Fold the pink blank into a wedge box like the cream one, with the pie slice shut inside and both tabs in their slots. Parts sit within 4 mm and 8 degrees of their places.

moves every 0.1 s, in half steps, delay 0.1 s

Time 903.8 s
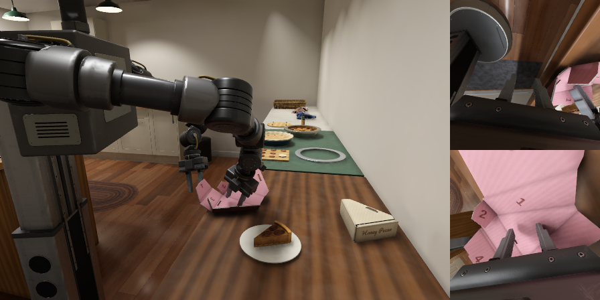C516 R508614463476590537573542445044e504519387 L473612488507591459595481474036e456535575

L509486567503500510500
hold
L500500502500500502500
L502500498
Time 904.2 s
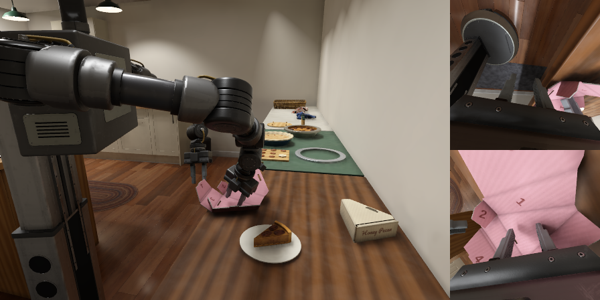C516 R508614463476590536573542445044e504519387 L474610496503592460595486474036e452529579

hold
R496504500 L506496503502502502540
R496498500 L532476519511516509540
R496486500 L561450532518532514540
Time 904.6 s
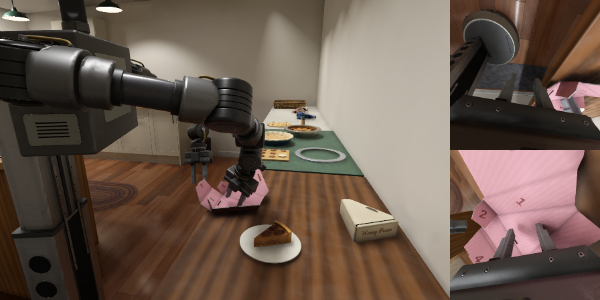C516 R508614463476590536573542445045e504519387 L476609498499593463595489470038e455528578

R498462498 L581428526516534515540
R497442494500498498500 L584418512511530509540e576428458
R479436494502492478500 L582414500504528504533e570406459
R458442498504484455500 L582416492500526500500e560406458
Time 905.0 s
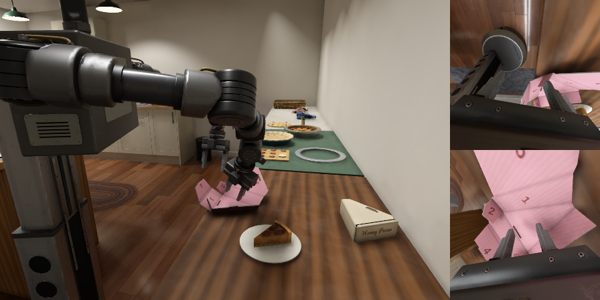C516 R506604462480591536576538447045e506512383 L493593501485595472586498449096e471513570

R448448499502478443500e507438491 L584432480498522498500e555428448
R446450501502478443500e501440514 L589450465496520496500e558444440
R440458506505478445500e497452534 L596472452491518495500e556464432
R431466513507478447500e490466561 L603486442489516493500e557480422
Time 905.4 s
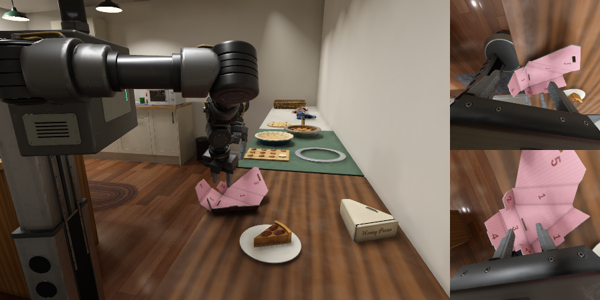C516 R495594463511592538592505461045e506500385 L511582495483594471577494436100e483500558

R422474520507480453500 L600492438489516493500
R414482525508482457500e474510605 L600492436489516493500
R420504526507488473500e472546587 L600494436487516493500
R440526524503494488500e477578557 L600500436487514493500
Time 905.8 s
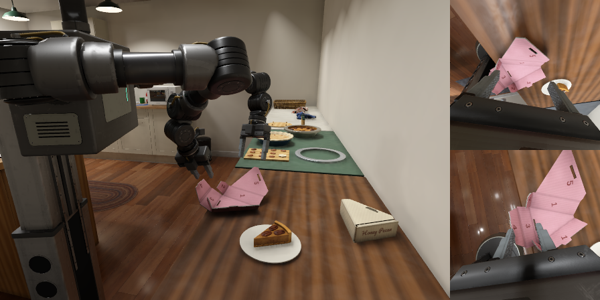C516 R478591467531583546594480472045e502502403 L532580482482592465569486429100e494499539

R483550512497500486500e481598530 L596522438491512493500
R518562500494500479500e481592514 L589546441493510495500
R537572492493500475500e483598490 L569578451
R543570492494502477500e487596471 L553590463
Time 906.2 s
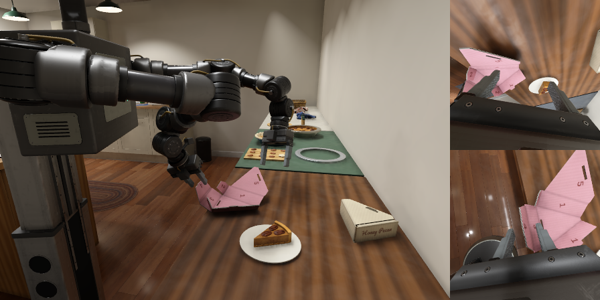C516 R479602469542580544591467473045e498521406 L550588470482590461563480425100e501505509

R527546493494502484500e492566477 L528564479500500498500
R512518497
L500506504
R498500502
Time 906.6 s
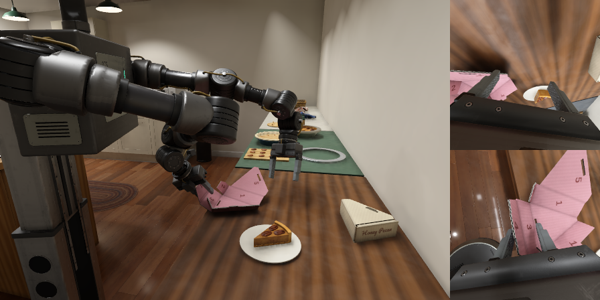C516 R483608468547578541588461473045e497529403 L553596468483590461563479425100e501513497

hold
hold
hold
L500502498
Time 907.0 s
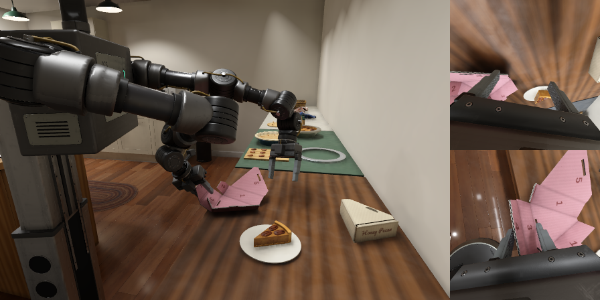C516 R483608467547578541588461473045e497529403 L553596467483590461563479425100e501513497

R498500500
hold
hold
hold
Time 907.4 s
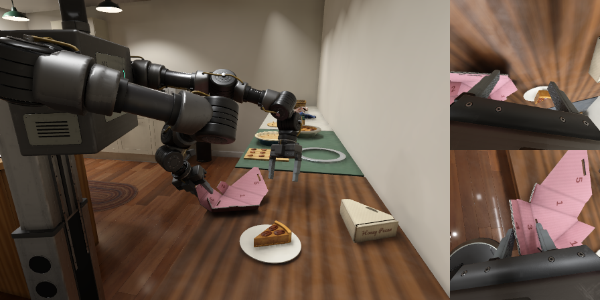C516 R483608468547578541588461473045e497529403 L553596468483590461563479425100e501513497

R510514503500500500497e500518480 L498508500
R517528506500500498500e499534468 L496516500
R514524503e499528474 L496522500
R506508499500498498497e501510488 L498520500
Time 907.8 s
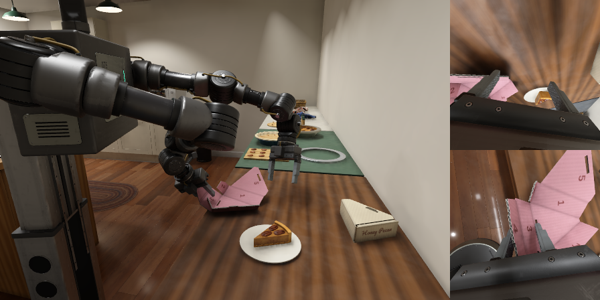C516 R485612468548578541588460473042e497534399 L553599468483590461563479425100e500515497

L498520500
R498498500500500500497 L498520500
L496520500
R500500500500500500497 L496520500
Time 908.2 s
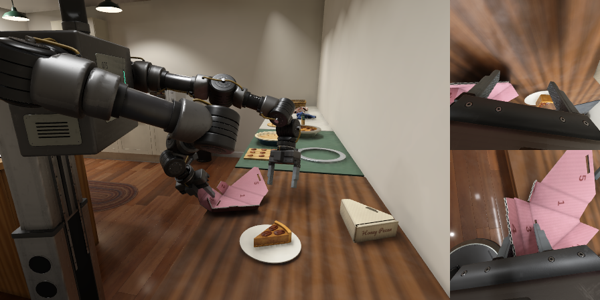C516 R485612468548578541588460474036e497534398 L552603468483590461563480425100e500518496

L498520498
R500500500500500500497 L496520496
L493518495
R498500500500500500497 L493518493
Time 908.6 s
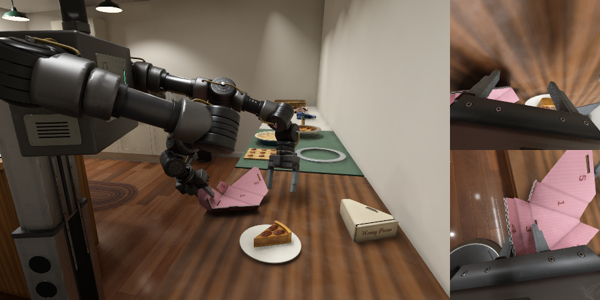C516 R485612468548578541588460474030e497534398 L551608467483590461563480425100e499521496

L495516492
R500500500500500500497 L493516491
L491514489
R500498500500500500497 L489512487
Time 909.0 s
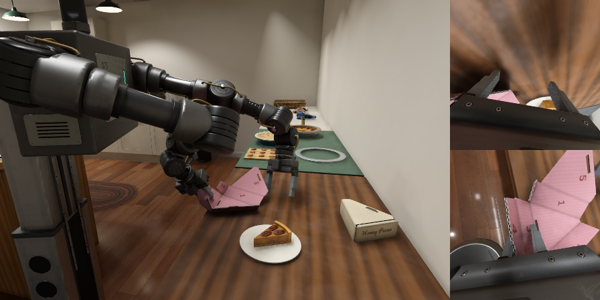C516 R485612468548578541588460474024e497534398 L550611465483590461563479425100e499523495

R502494498 L489508487
R506490497500500502497 L486506485
R510488497 L484504479
R510488497502500504497 L479498474
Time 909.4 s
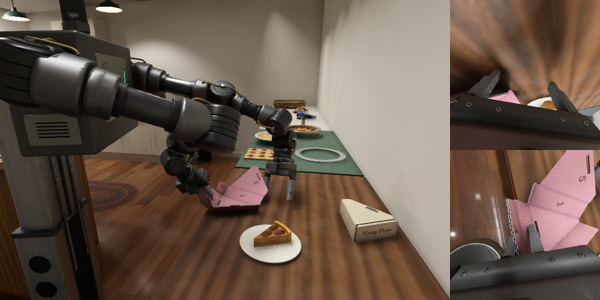C516 R486611468547578541588461474018e498533397 L547612462483590461563479425100e499523496

R510490497503500506500 L477492472
R512492497503500510497 L475486472
R514492497503500510500 L473482471
R514492497503500510497 L471482473502506500500
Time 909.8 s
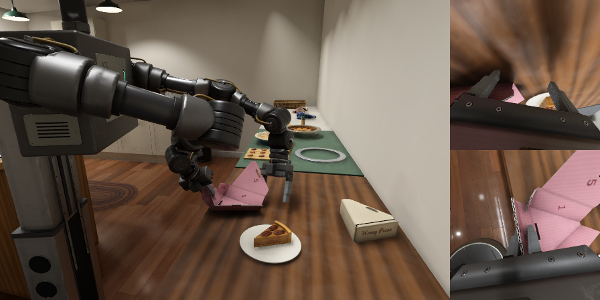C516 R488609467543580543590466473012e500530392 L542610456483591461563479425100e499521503

R510494497503500508500 L467494473514526501500
R506498497502500504497e505490489 L468506477524548502500
L470508479526560495500
L475506486519562490500
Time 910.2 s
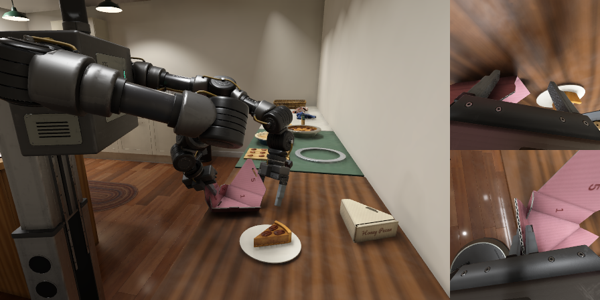C516 R490608467540580544591469473004e501528390 L536610451475595479539490408100e499517488

R498500502 L472510497517564490500
L470512503515562492500
L470512503514558495500
L474512501512554497500e490500465
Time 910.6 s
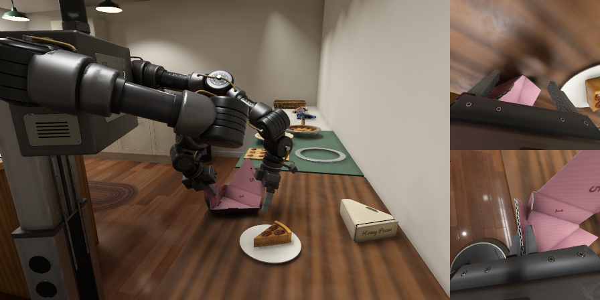C516 R490608467541580544591469472004e501528390 L530612451476597500496499400100e498514479

L478510500510546499500e493504467
L484508502508534499500e494506477
L492502505506518499500e495500488
L496500502e497502494
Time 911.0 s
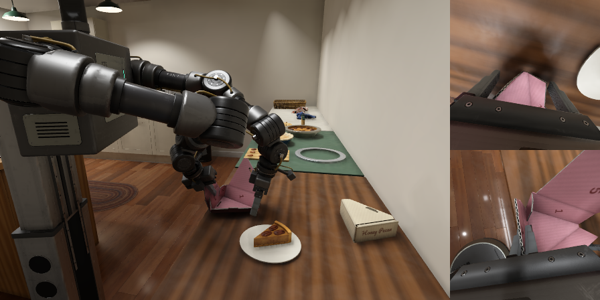C516 R490608467541580544591469472004e501528390 L527614452478597512471505405100e496515474

hold
hold
hold
hold
hold
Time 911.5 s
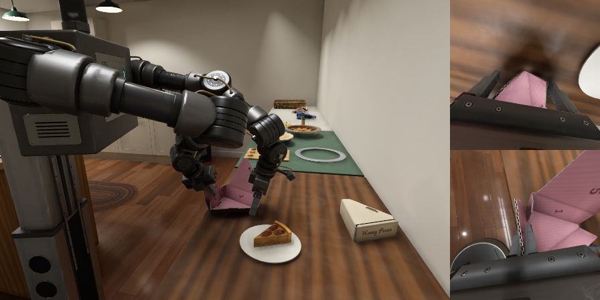C516 R490608467541580544591469472004e501528390 L527614452478597512471505405100e496515474

R498500502 L500498500
hold
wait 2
L504490500504508498460
L506480499506512497460
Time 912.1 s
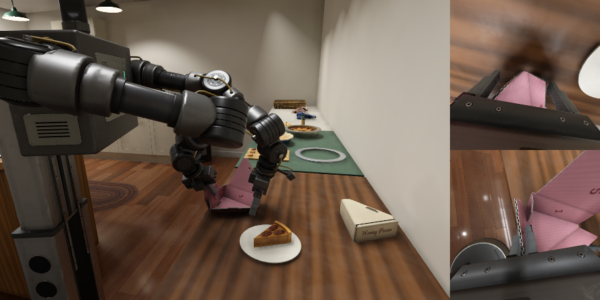C516 R490608467541580544591469472004e501528390 L527613452478597512471506405100e496514473

L506480499500510500460
L502490504492502503460
L503496508488498505460
L503502508486498505490
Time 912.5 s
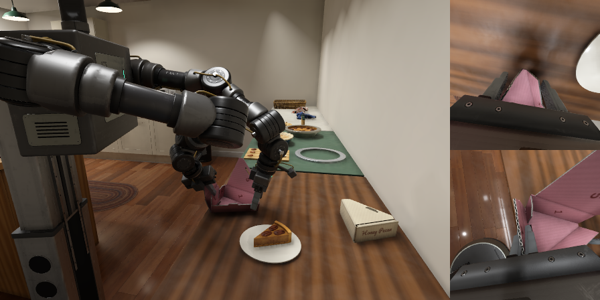C516 R490608467541580544591469473004e501528390 L528610452479597512466504406060e497512476

L502504504488500503490
L500504500494500501474
hold
hold
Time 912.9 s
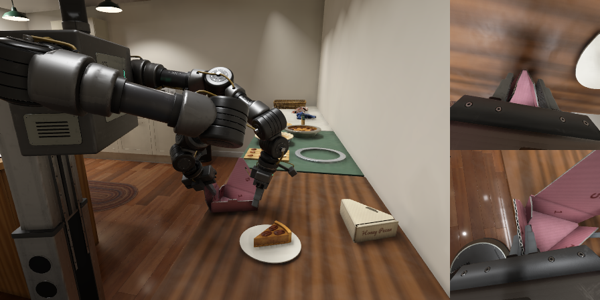C516 R490608467540580544591469473004e501528390 L528611453477597505466497406038e498512479

L500502498
hold
hold
hold
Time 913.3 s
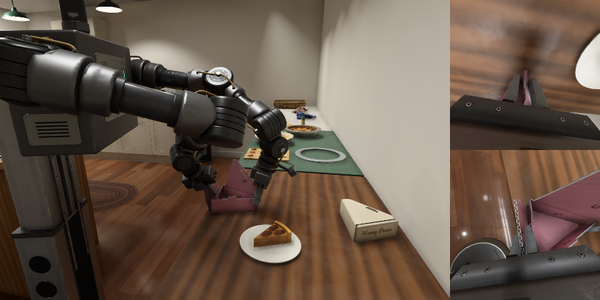C516 R490608467541580543591469472004e501528390 L528611452477597506466497406022e498512479

R500500500500500500540
L500502500498500500500
hold
hold
hold
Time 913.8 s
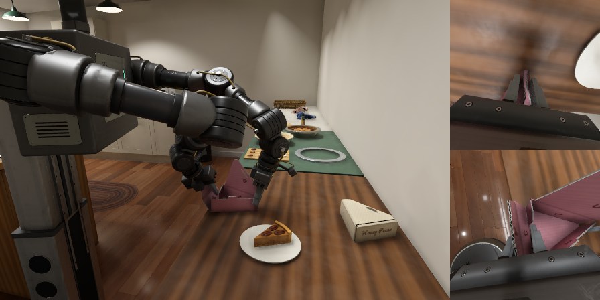C516 R490608467541580543591469472038e501529390 L528611452476597505466497406022e498512480

R500500500
R498498500
R498494500
R492478499501502506500
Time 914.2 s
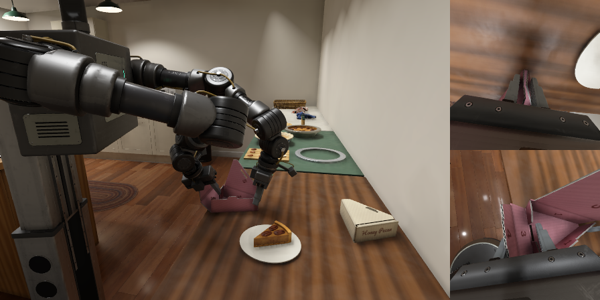C516 R489608467541580543591469472044e501528390 L528611452476597505466497406022e498512480

R485456495503508512500
R472434499506510516500e510454519
R453416511506506518500e506438540
R434426523506502520500e499444550
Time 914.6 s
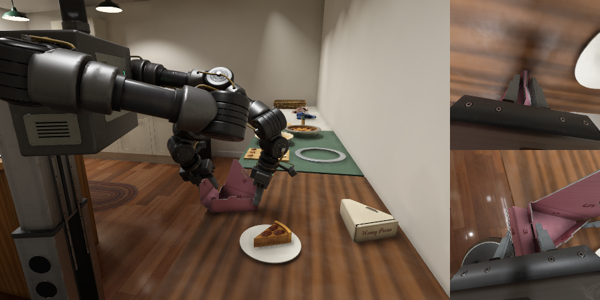C516 R485598467536582544592477467044e502520394 L528611452476597505466497406022e498512480

R419460530506500520500e489472555
R413502531506500516500
R415528531503500514500
R436548522
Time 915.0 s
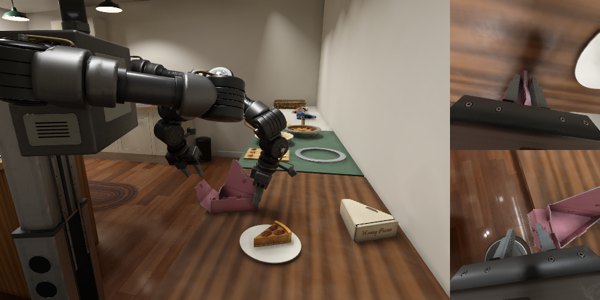C516 R469592473526584548594490466044e499520406 L528611452476597505466497406022e498512480

R467566511500500498500
R500566500497500490500
R521552492497500488500
R539522486493500489500
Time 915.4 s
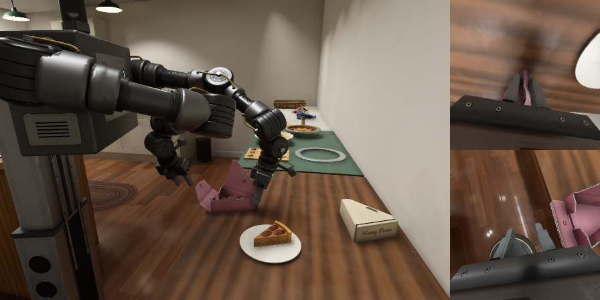C516 R464604475527584546593488466044e495530407 L528611453476597505466497406022e498512480

R556490478489500489500e514466495
R568476477485502489500e518448498
R570486477483504494500e517456490
R564496478480506496500
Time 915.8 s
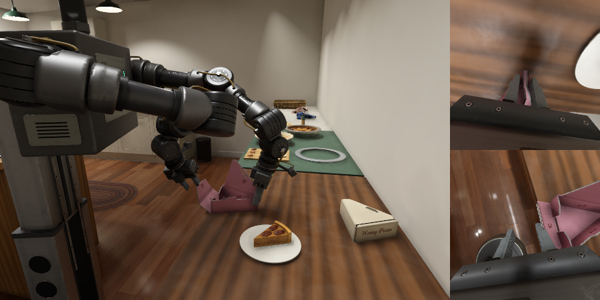C516 R475603471534585540592479467044e498523406 L528611452476597505466497406022e498512480

R554496479477506494500e502462518
R541494486479504490500e492452541
R533500491486502483500e486460546
R533506491490500481500e487480533
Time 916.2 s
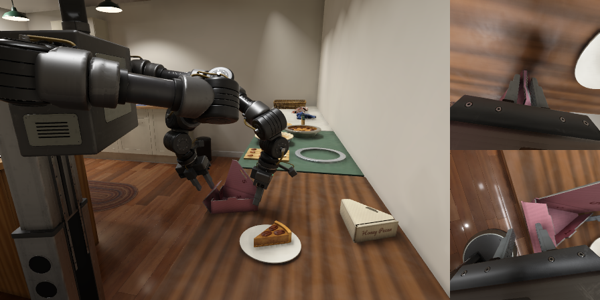C516 R485602467540588526589469468043e497515412 L528611452476597505466497406022e498512480

R533510487494500484500e493498513
R535510484497500490500 L500500498
R533508487
R533504489
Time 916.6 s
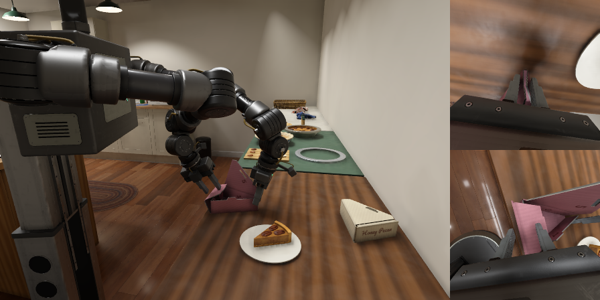C516 R492604465548585523586460469044e497515411 L528611452476597505466497406022e498512480

R529504491e511508469
R523506492501502506500e518514456
R513510493504502520500e518512442
R510516495505502530500
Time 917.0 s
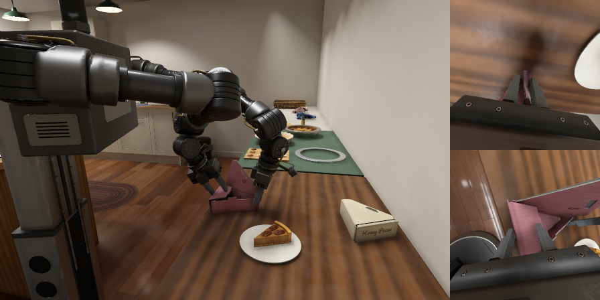C516 R497605463545586523587463468044e500517403 L528611452477597505466497406022e498512480

R506520497505502534500
R502520500501502534500
R500520500499502534500
R500518502497502532500
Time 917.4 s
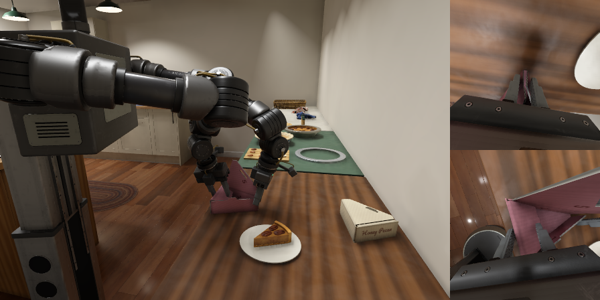C516 R498609462524594524593485466044e503519393 L528611452477597505466497406022e498512480

R500516502499500526500
R500512500498500518500
R500508500
hold
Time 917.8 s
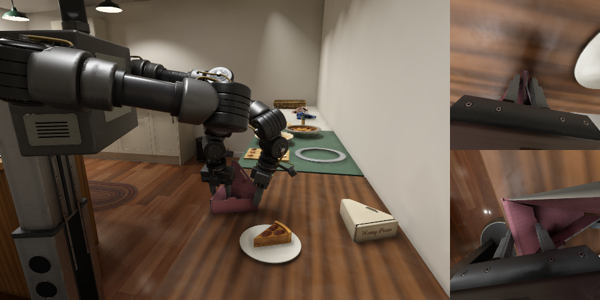C516 R497611462508597523594500466044e503521391 L528611452477597505466497406022e498512480

hold
hold
R498504500500500500493
hold
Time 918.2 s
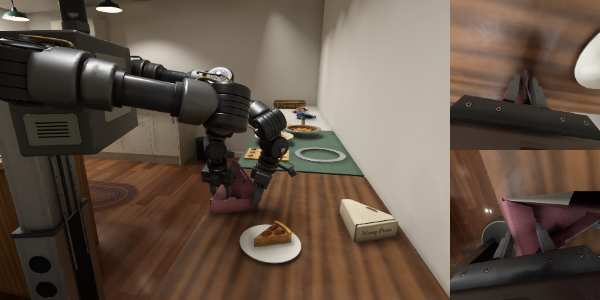C516 R498611462508597523594500466044e503521391 L528611452477597505466497406022e498512480

R496504502
R496504502500502500493
R494504503
R496504502500500498493
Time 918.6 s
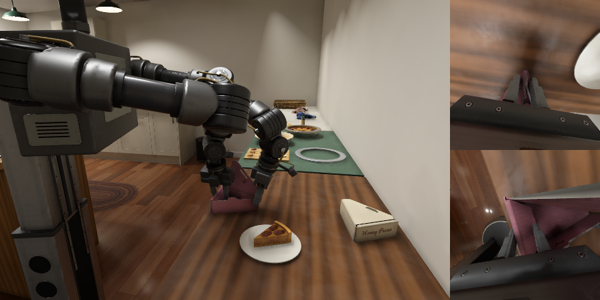C516 R496612463508597523594501466033e503521391 L528611452477597505466497406022e498512480

R494504503
R494502503500500500493
R494502503
R496502502500502500493
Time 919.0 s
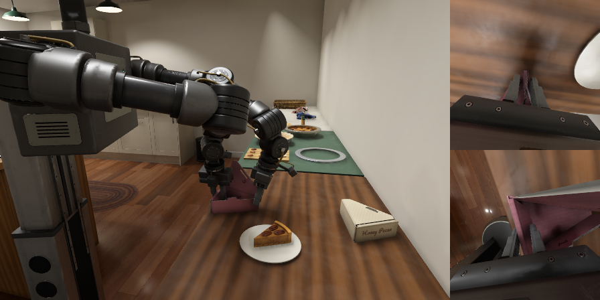C516 R495612463508597523594500467022e502522392 L528611452477597505466497406022e498512480

R494502503
R494502503
R494500501500500502493
R494502501
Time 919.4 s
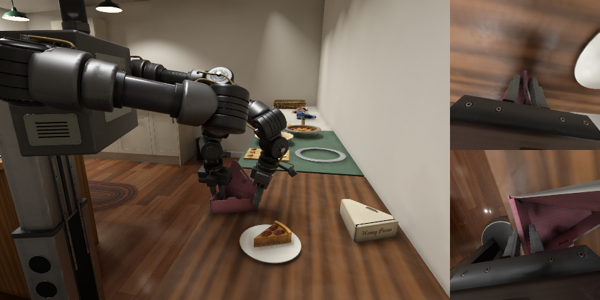C516 R495612464509597523594499467017e502522393 L528611452477597505466496406022e498512480

R496504500
R498508500500502504494
R498510500
R498514500502502502494
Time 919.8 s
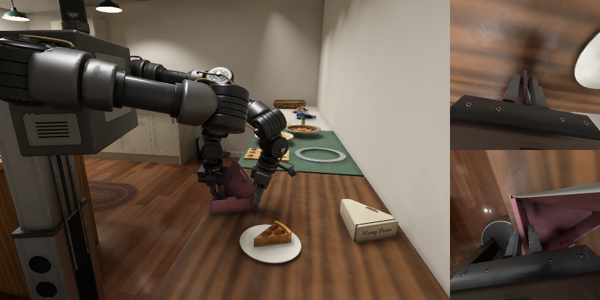C516 R494612464509597522594499467014e502522393 L528611452477597505466496406022e498512480

R498516500502502502504
R502518498500502502506
hold
hold
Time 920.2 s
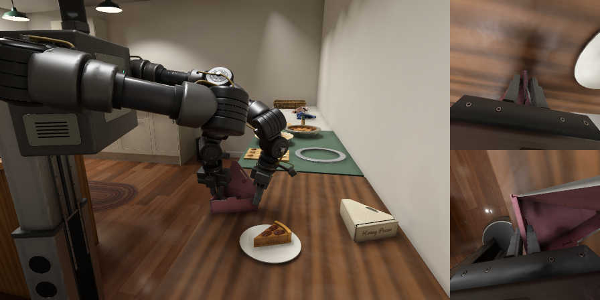C516 R494613464508597523594500467010e502523393 L528611452477597505466497406022e498512480

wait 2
R502508498500502500540
R502506498500502500540
R502504498500502500540
R502496500500502500540
R498472500500500502540e506472501
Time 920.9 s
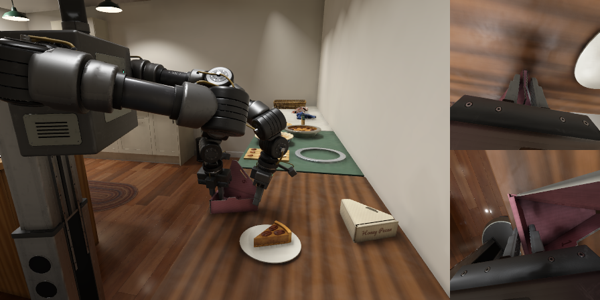C516 R494614464509597523594500466034e502523392 L528611452476597505466497406022e498512480

R496450498500500500539
R492440501500500500500
R482444506
R458466518
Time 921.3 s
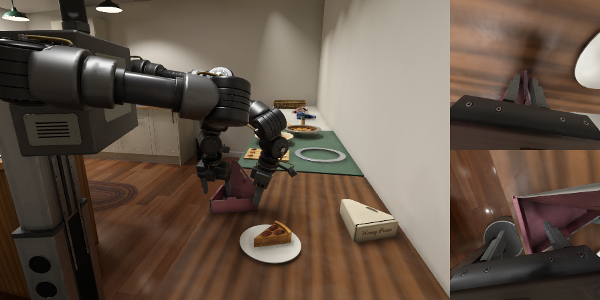C516 R493604464508597523594500466080e504515393 L528611452476597505466497406022e498512480

R436492526
R448512523
R481520510
R498520500
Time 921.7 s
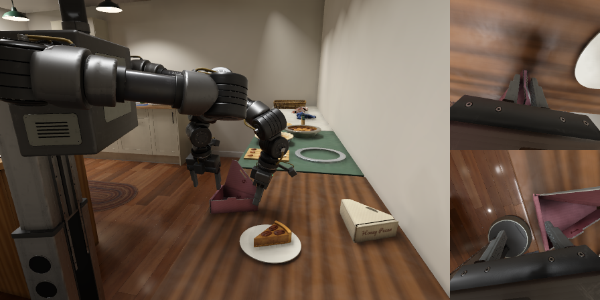C516 R484602468508597523594500466080e502517399 L528611453476597505466497406022e498512480

R502516496
R502510498
hold
hold
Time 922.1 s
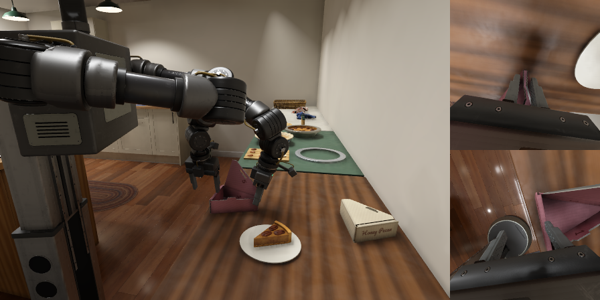C516 R484604468509597523594500466080e501518399 L528611452477597505466497406022e498512479

hold
hold
R500508500
R500510500
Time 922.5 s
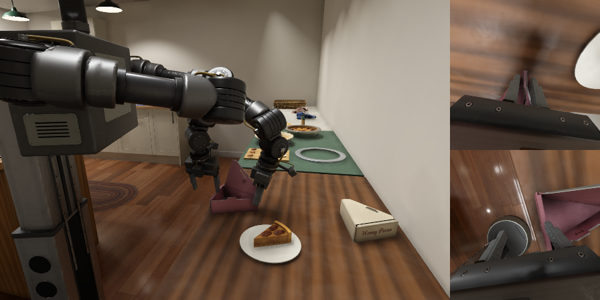C516 R484604468509597523594499466080e501518399 L528611452477597505466497406022e498512480

hold
hold
hold
hold
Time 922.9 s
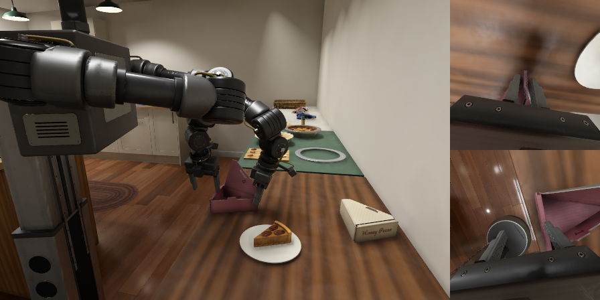C516 R484605468510597523594499466080e501518400 L528611452477597505466497406022e498512480

hold
L500500500500500502540
L500500500500500502540
L500500500500500500540
L500500500500500500540
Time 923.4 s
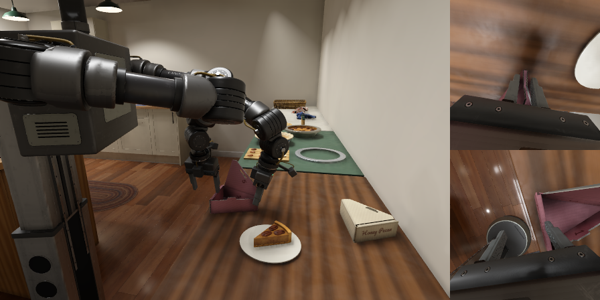C516 R484605468510597523594499466080e501518400 L528611452476597505466497406037e498512479

L502500502500500500540
L502502502500500500529
hold
hold
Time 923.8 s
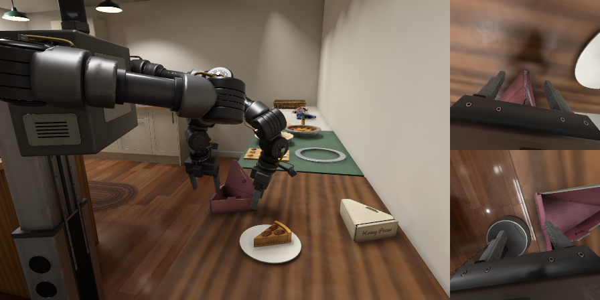C516 R484605468510597523594499466080e501518400 L528611452476597505466497406081e498512479

L500496500
L500492500
L504468500
L508434495498498502500
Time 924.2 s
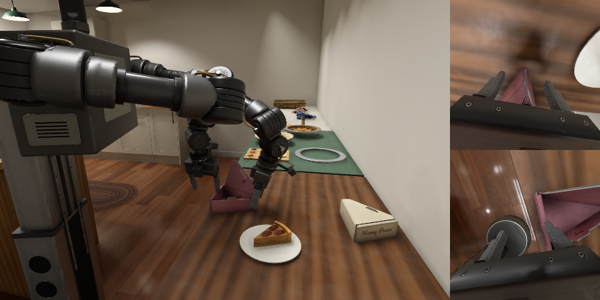C516 R484605468510597523594499466080e501518400 L528608452476597505466497406081e499510480

L508406479498502498500
L503398453501506490500
L474416442503510486500
L435448450498514484500
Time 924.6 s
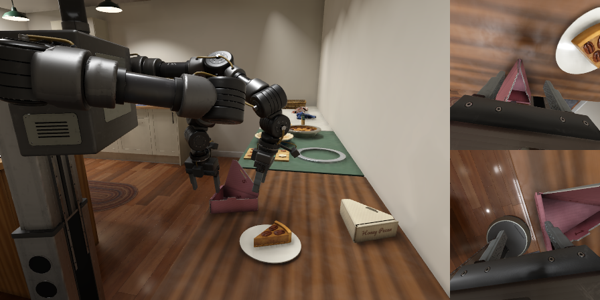C516 R484605468510597523594499466080e501518400 L527589444482598506463499407081e499495481

L412472469494514484500
L426496503493510489500
L458518540
L500526560
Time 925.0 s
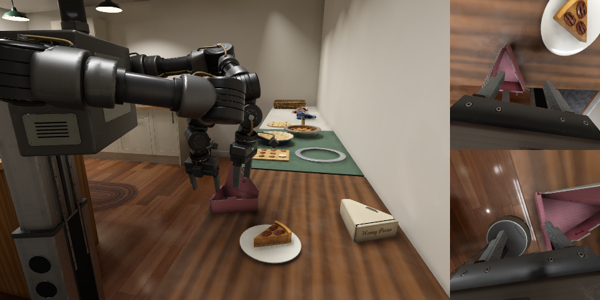C516 R483605468510597523594499466080e501518400 L513587444491600504456500410081e501491493

L532524563
L550520559
L552522557
L547526552
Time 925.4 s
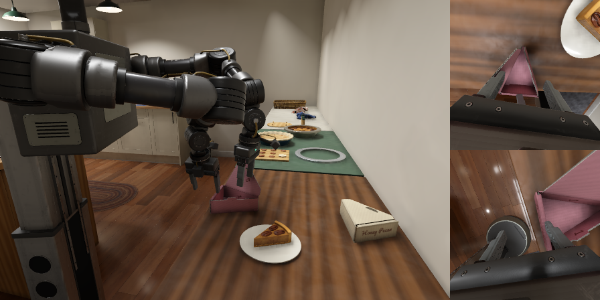C516 R484605468510597523594498466080e501518400 L520592456490599503456499410080e501494501

L538518540
L511472513
R498506500 L491422491
R498496500 L500396498
